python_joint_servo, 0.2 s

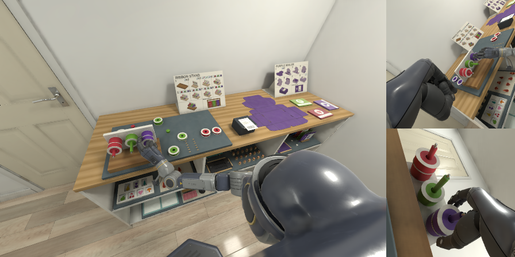R joints 41 33 -97 72 -110 -55 92, 612 -88 124, 97 -26 1, 17 67 73, 71, tips 15 2 125, 24 88 126, 6 89 126, -10 42 57, -22 41 51. L joints 69 66 -28 87 104 -103 -38, 438 344 348, 24 -35 -91, -52 74 -42, 0, tips 21 -44 80, 18 -47 124, 6 -44 74, -10 -40 66, -22 -39 60. Torso joints 585. Base. Head -33 42. Camera 104 -44 633, 62 -40 -67, -54 -84 0
right.servo_j([0.717, 0.568, -1.691, 1.251, -1.926, -0.962, 1.610])
right.gripper.move(0.071)
right.move_thumb(0.015, 0.002, 0.125)
right.move_index(0.024, 0.088, 0.126)
right.move_middle(0.006, 0.089, 0.126)
right.move_ring(-0.010, 0.042, 0.057)
right.move_little(-0.022, 0.041, 0.051)
left.servo_j([1.199, 1.146, -0.493, 1.517, 1.823, -1.793, -0.667])
left.gripper.move(0.000)
left.move_thumb(0.021, -0.044, 0.080)
left.move_index(0.018, -0.047, 0.124)
left.move_middle(0.006, -0.044, 0.074)
left.move_ring(-0.010, -0.040, 0.066)
left.move_little(-0.022, -0.039, 0.060)
torso.move(0.585)
base.move(0.000, 0.000, 0.000)
head.move(-0.571, 0.738)

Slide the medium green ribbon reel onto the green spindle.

right.servo_j([0.729, 0.562, -1.702, 1.263, -1.931, -0.960, 1.597])
right.gripper.move(0.080)
right.move_thumb(0.015, 0.000, 0.125)
right.move_index(0.024, 0.094, 0.126)
right.move_middle(0.006, 0.094, 0.126)
right.move_ring(-0.010, 0.041, 0.060)
right.move_little(-0.021, 0.040, 0.055)
left.servo_j([1.199, 1.146, -0.493, 1.518, 1.823, -1.793, -0.666])
left.move_thumb(0.021, -0.044, 0.081)
left.move_index(0.017, -0.048, 0.124)
left.move_middle(0.006, -0.043, 0.074)
